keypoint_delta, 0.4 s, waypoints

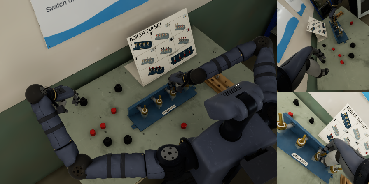R 189 1220 894, 0 100 0, -70 0 71, 2, tips 15 36 124, 16 60 125, 7 45 63, -10 43 56, -22 41 51. L -287 1045 675, 0 100 0, -62 0 -78, 35, tips 15 -22 124, 24 -72 125, 6 -72 126, -10 -40 66, -21 -39 59. Base. Camera 2139, 0 81 58, 100 0 0

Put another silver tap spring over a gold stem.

R500500500504500496496500504t500496500i499504500m500500500r500500500l500500500 L500500500503500504497500497t500500500i500500500r500500499l500500500 B500500500
